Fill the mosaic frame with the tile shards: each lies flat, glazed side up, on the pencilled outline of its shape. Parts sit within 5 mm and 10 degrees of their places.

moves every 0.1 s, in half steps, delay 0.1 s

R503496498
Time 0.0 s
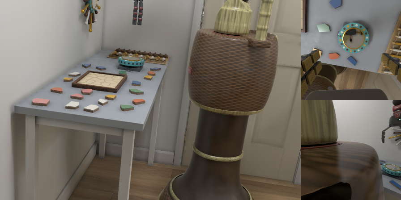C517 R488548739501600500489501599132e550401705

B501504500
B503515500
B506530500
B509543500
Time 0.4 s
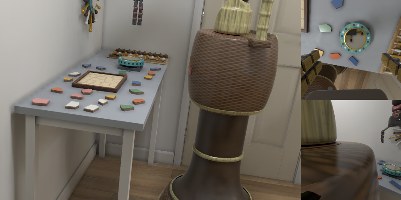C517 R488548737501600499489501599132e550401703

B512553500
B513559500
B513560500
B512555501
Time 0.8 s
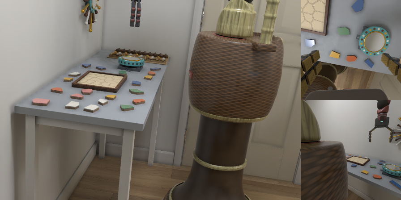C517 R485547712501600500489500599132e548401681

R503498508 B510547501
B508535500
B504521500
hold
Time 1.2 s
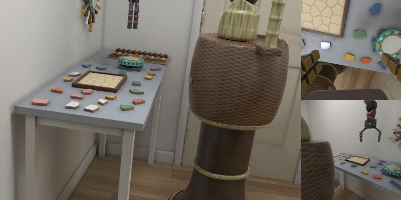C517 R483547694501600500489500599132e546401662

hold
hold
hold
hold
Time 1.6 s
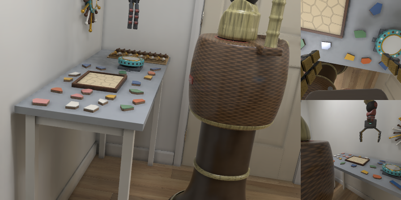C517 R484548694501600499489501599132e546401660

hold
hold
hold
R497502487500502500500
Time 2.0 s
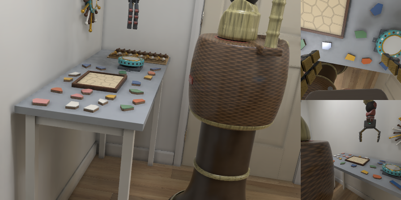C517 R483547694501600500488501599132e545401660

R492510471500504500500
R487520447500508500500
R480528429501512502500
R476536417501514502500
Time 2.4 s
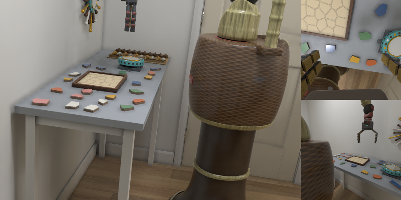C517 R481551687501600500493500600132e543402658

R473538414500516503500
R474538411498516501500
R474536411498514501500
R476534417498514501500
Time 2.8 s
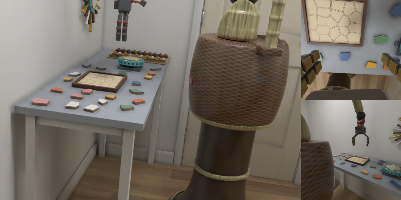C517 R475559669501600500504499600132e536406651

R477530429500512503500
R484522447500510503500
R490514465498506501500
R498504484
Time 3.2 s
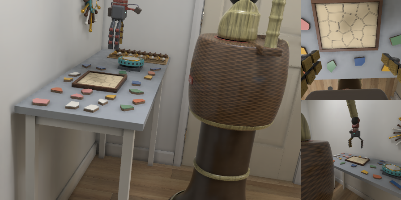C517 R471566655501600501513499599132e530410645

hold
hold
hold
hold
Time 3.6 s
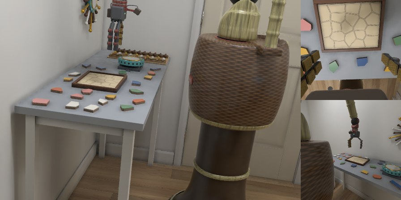C517 R471566654500600500513500599132e529411644

hold
R502494499
hold
hold
hold
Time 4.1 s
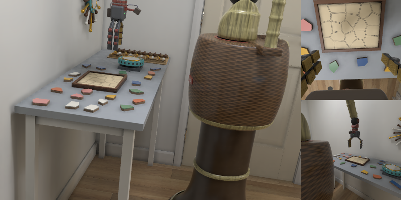C517 R471566654500600500513500599132e529410644

R503496500
hold
R501498492500502500460
R500502477500506500460
R500506454498514501460
R499512430498520501500
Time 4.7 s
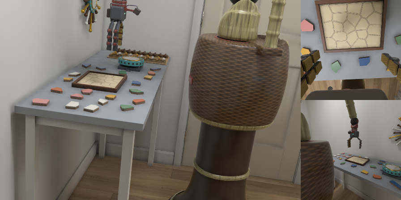C517 R470567651500600500516500599129e529410643

R498516410500526500460
R497522398500528500460
R499530394498530501460
R499538394497530500460
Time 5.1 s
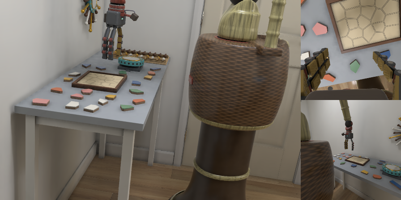C517 R469571632500600501535499594097e526413634

R499542394497530500460
R496544394498530501466
R497548396497530502500
R497548396496530501500
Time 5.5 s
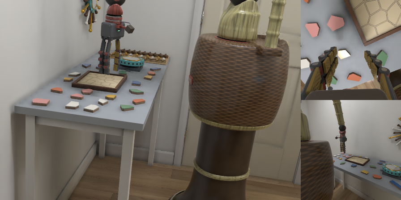C517 R469580610501600501555499584060e521419621

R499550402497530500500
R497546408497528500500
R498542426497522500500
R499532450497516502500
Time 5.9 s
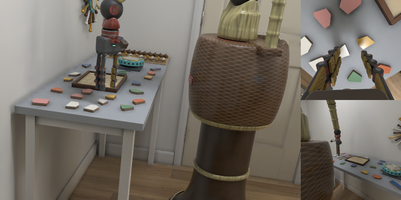C517 R468591590501600501571499571049e516428607

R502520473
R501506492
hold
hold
